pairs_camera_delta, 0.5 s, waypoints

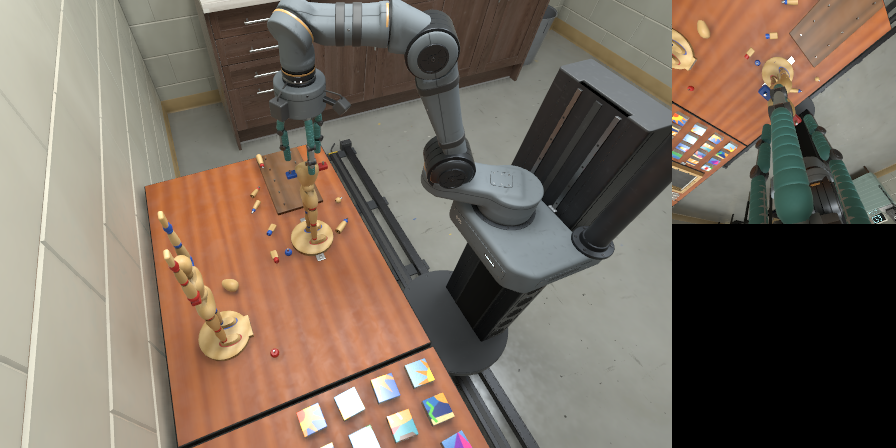R -70 -154 877, 0 62 79, -37 -73 57, 68. Base. Camera 920, 0 -61 -79

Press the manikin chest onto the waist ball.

position x=+0 y=+22 z=+28 rotation rx=+0.0 ry=-0.1 rz=+0.1
